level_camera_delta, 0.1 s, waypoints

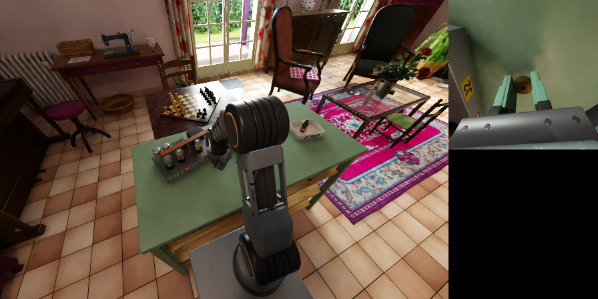R -22 611 480, 0 100 1, 87 0 -50, 26. Base. Camera 652, 0 72 69, 100 0 0

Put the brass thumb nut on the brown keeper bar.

R491461500502488501474 B500500500
